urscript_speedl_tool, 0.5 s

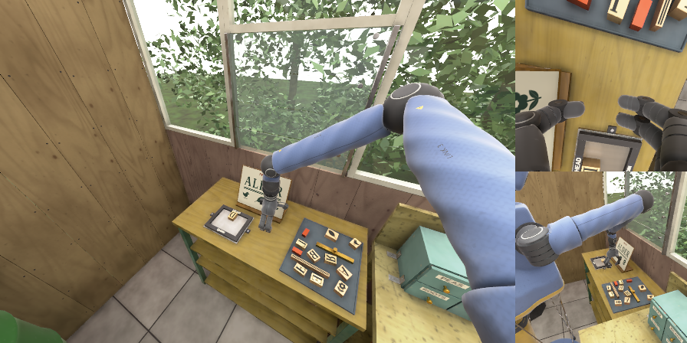R 57 732 566, 0 100 0, -36 0 -93, 49, tips 0 -36 159, 15 35 161, -15 35 161. Camera 1663, 0 58 81, 100 0 0

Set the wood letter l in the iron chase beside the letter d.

speedl(in_tool([0.178, 0.030, 0.000, 0.01, 0.00, -1.32]), a=5)
rq_move(174)
set_thumb([0.000, 0.000, 0.000])
set_index([0.000, 0.000, 0.000])
set_middle([0.000, 0.000, 0.000])
